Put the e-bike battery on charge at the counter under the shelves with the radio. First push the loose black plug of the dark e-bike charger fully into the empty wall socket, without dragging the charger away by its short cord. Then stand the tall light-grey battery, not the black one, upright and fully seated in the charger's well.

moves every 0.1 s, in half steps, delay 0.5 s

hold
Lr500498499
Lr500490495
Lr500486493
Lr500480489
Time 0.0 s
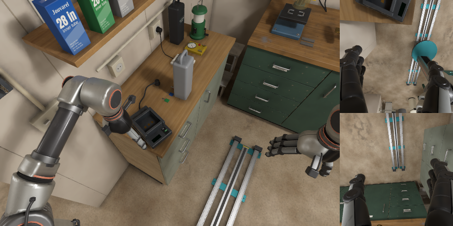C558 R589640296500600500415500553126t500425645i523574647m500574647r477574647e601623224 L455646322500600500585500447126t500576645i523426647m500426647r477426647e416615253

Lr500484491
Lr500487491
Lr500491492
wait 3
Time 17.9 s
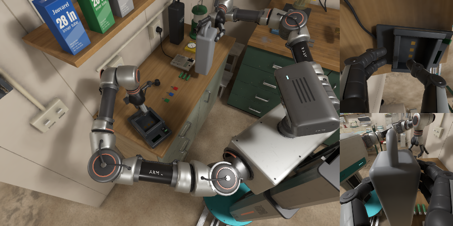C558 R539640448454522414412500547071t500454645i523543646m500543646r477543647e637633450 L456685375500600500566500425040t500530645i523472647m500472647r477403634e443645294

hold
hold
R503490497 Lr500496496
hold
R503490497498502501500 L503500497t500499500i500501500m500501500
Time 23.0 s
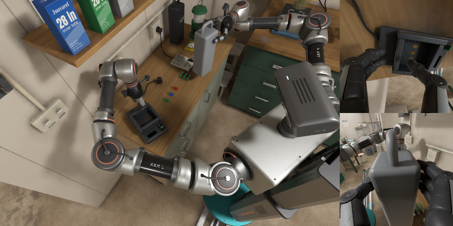C558 R540640447424513436436500576071t500454645i523543646m500543646r477543647e662636449 L453685385499600500565500424044t500532645i523470647m500470647r477398629e445644305

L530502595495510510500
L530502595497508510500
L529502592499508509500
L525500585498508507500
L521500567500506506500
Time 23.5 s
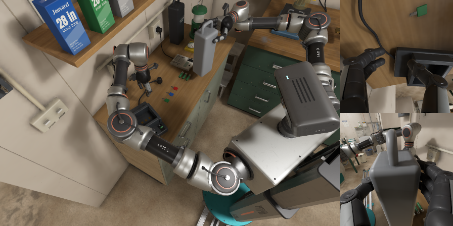C558 R540640447424513436436500576071t500454645i523543646m500543646r477543647e662636449 L459686409492599493559499419046t500533645i523470647m500469647r477398629e455641331

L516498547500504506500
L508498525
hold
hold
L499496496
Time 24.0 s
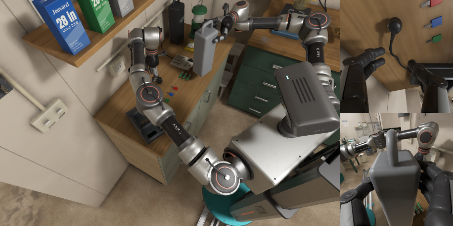C558 R540640447424513436435500576071t500454645i523543646m500543646r477543647e662636449 L466687435485598489553498415046t500533645i523469647m500469647r477398629e477641358

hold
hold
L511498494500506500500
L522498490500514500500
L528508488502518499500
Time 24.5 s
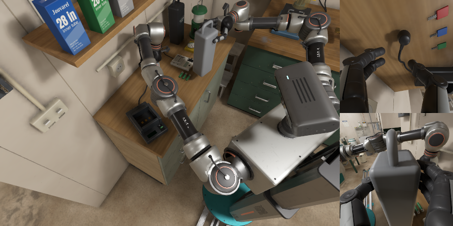C558 R540640447424513436435500576071t500454645i523543646m500543646r477543647e662636449 L468688442482598489551499414046t500533645i523469647m500469647r477398629e488642366

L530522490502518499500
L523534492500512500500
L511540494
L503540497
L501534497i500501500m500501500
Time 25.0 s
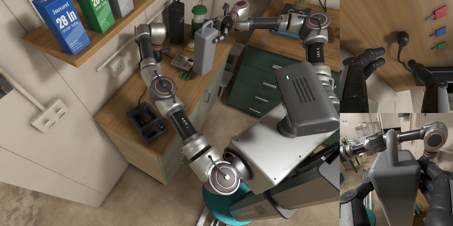C558 R540640447424512436436500576071t500454645i523543646m500543646r477543647e662636449 L470688441482598490547499412046t500533645i523469647m500469647r477398629e486642364

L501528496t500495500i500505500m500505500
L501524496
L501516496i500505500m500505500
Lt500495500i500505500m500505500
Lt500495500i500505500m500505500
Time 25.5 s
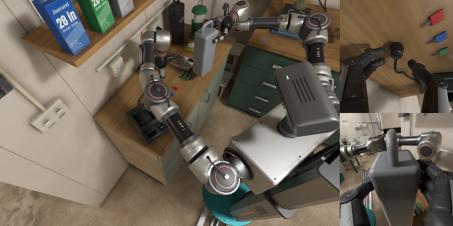C558 R540640447424512436436500576071t500454645i523543646m500543646r477543647e662636449 L475697440481598492539500408046t500533645i523469647m500469647r477398629e481646362

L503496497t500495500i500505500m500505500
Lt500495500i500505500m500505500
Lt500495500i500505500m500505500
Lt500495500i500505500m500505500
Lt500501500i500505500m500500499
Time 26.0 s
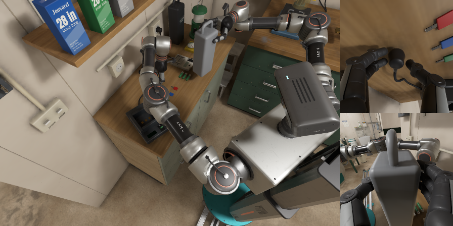C558 R540640447424512436436500576071t500454645i523543646m500543646r477543647e662636449 L474704440481598492539500408035t500528645i523475647m500475647r477398629e480649362

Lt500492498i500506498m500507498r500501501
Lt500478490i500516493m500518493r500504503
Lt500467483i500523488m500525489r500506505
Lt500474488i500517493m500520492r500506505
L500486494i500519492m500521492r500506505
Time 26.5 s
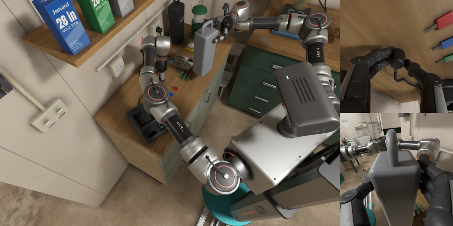C558 R540640447424512436436500576071t500454645i523543646m500543646r477543647e662636449 L475703440481598492539500408025t500523645i523481647m500480647r477398629e480649362

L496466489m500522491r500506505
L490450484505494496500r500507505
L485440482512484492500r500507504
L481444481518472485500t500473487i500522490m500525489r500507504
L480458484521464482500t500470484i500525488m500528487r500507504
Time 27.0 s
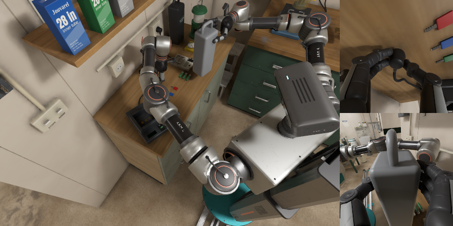C558 R540640447424512436436500576071t500454645i523543646m500543646r477543647e662636449 L474703440481598492539500408021t500520644i523484646m500481646r477402633e480649362

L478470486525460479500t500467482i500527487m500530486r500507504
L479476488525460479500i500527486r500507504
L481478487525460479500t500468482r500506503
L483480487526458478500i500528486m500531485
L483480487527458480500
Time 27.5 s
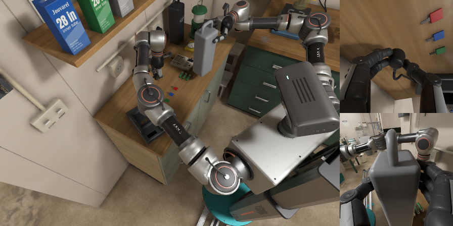C558 R540640447424512436436500576071t500454645i523543646m500543646r477543647e662636449 L471692437488599498550504413021t500519644i523484646m500481647r477412640e474644356

L480482486528458482500
L480484486529460486500e459510434
L481484487530460488500e463510434
L483486487533458491500e466510438
L483488487533458493500e471508438
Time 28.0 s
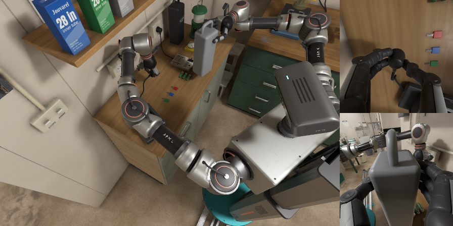C558 R540640447424512436436500576071t500454645i523543646m500543646r477543647e662636449 L466686435504598520580509440020t500518643i523484646m500481647r477421645e461646342

L483488487532458495500
L483490487532458500500
L483490487532458502500
L485490488533460504500
L485492488532460506500
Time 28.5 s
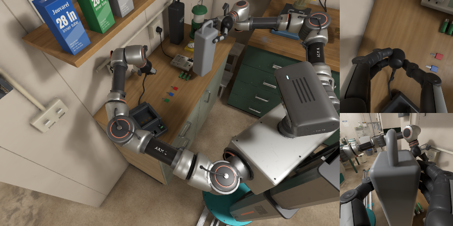C558 R540640447424512436436500576071t500454645i523543646m500543646r477543647e662636449 L460682434502588548597510478020t500518643i523484647m500481647r477421645e450649325

L485494488532458508500t500469483i500528485r500501500
L484494491531458511500
L484492491531458511500
L484494491530456513500
L482494491529456516500
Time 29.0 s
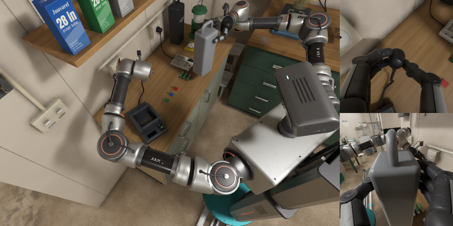C558 R540640447424512436436500576071t500454645i523543646m500543646r477543647e662636449 L455679432479569569598510520020t500518643i523484647m500481647r477421645e446649312

L480494492527456516500
L480496492525456519500
L481498494522456522500e524506564
L483498493521458525500t500470484i500528485m500532484e535476573
L485498492516464522500e540454569
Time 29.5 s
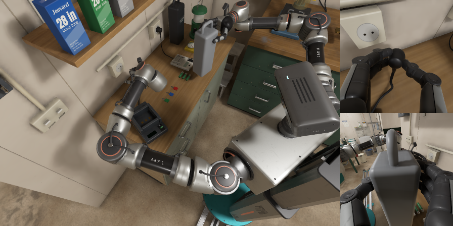C558 R540640447424512436436500576071t500454645i523543646m500543646r477543647e662636449 L449678430446544571582507557020t500518643i523484647m500481647r477423645e446650312

L487494494512472517500e536460555
L494496494508482510500e525476536
L498496494
hold
L501496496500498500500
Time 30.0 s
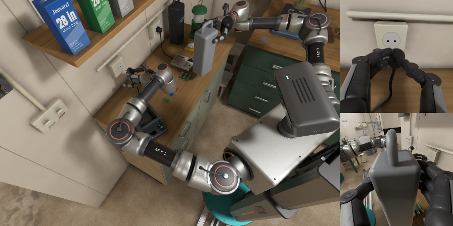C558 R540640447424513436435500576071t500454645i523543646m500543646r477543647e662636449 L443677429416517552553503585020t500518643i523484647m500481647r477423645e451650326

hold
L498498501504498501500e504496505
L491496505514496504500e513482514
L485496507520494504500e520476523
L484498508523494505500e523476524
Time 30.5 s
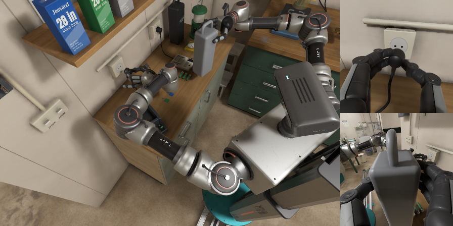C558 R540640447424513436436500576071t500454645i523543646m500543646r477543647e662636449 L440676428409507541541502591019t500518643i523485646m500481647r477423645e456644334

L484496508518496504500e520482521
L484494508511498502500e511494513
L485494505e507496508
L489496504e506494506
L491496505t500471485i500525487m500533483e509490508
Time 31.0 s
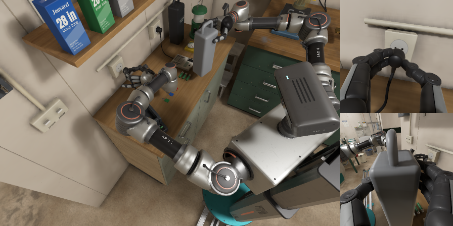C558 R540640447424513436436500576071t500454645i523543646m500543646r477543647e662636449 L438676429408502539539495592019t500518643i523485646m500481647r477423645e458641337

L491494505e509490508
L489496506e506494506
hold
L489498504
L492500501
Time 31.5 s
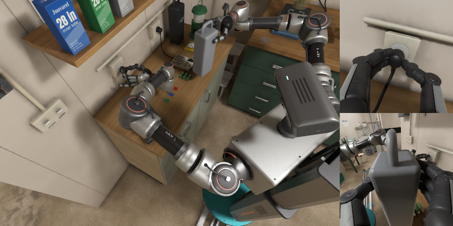C558 R540640447424513436436500576071t500454645i523543646m500543646r477543647e662636449 L434676432407497537537487592019t500517643i523486646m500481647r477423645e462638340

hold
hold
L490500501e503498503
L485500505t500472486m500534482e506494506
L480500509e509492508
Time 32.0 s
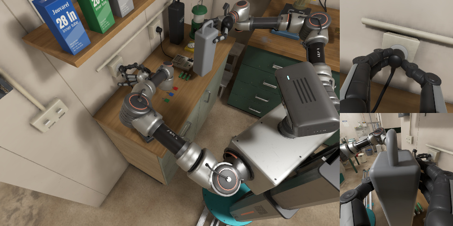C558 R540640447424513436436500576071t500454645i523543646m500543646r477543647e662636449 L433676433407497537537487592019t500517643i523486646m500480647r477423645e463636341

L478500510e509494508
L473500509t500470483m500530486
L468498513
L465498516
L465498514
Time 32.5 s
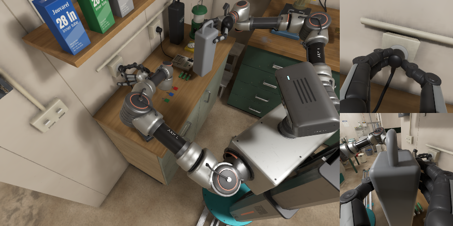C558 R540639447424512436436500576071t500454645i523543646m500543646r477543647e662636449 L432676433407496537537487592019t500517643i523486646m500480647r477423645e464636342

L466498512
L468498511
L475498506
L485498501
L492498496
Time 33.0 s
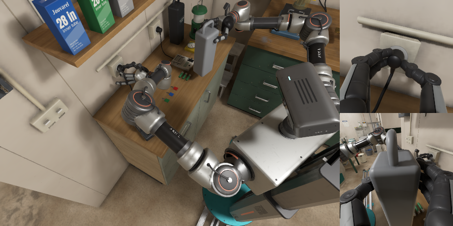C558 R541639447424512436436500576071t500454645i523543646m500543646r477543647e662636449 L430676435407496537537487592019t500516642i523484645m500479647r477423645e465635344

L501498491
L501498491
hold
hold
L502498493t500484493i500513495m500516494
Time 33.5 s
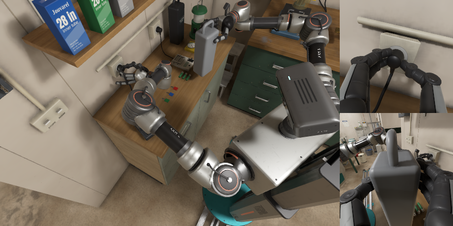C558 R541639447424512436436500576071t500454645i523543646m500543646r477543647e662636449 L430676435407496536537487592019t500515641i523484645m500478647r477423645e465635344

L504498492t500499500i500500501m500500501
Lt500501500i500499500m500499500
Lt500501500i500498500m500499500
Lt500501499i500498499m500498499
Lt500502500i500497500m500497500r500498499
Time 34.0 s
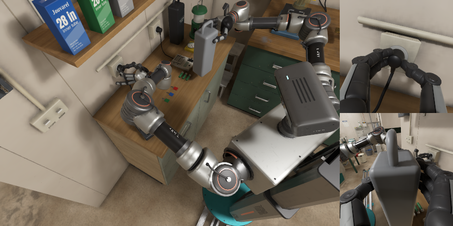C558 R540640447424512436436500576071t500454645i523543646m500543646r477543647e662636449 L430676435407496537537487592019t500516642i523485645m500479647r477423645e465635343

Lt500511501i500487500m500492499r500489495
L506496492t500520502i500482501m500488500r500486492
L509496490t500523502i500482501m500487500r500483490
L515496489t500513501m500491500r500485490
L522496484r500489492
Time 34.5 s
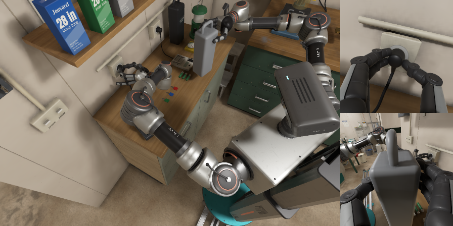C558 R540640447424512436436500576071t500454645i523543646m500543646r477543647e662636449 L430676434407497537537487592025t500520643i523482646m500477647r477422645e465635343

L527496480r500494495
L530496477r500497497
L532498476t500502500i500497500m500497500r500496497
L526500478499496490500t500508501i500492500m500492500
L517504482496494476500t500513501i500487500m500486500r500497497
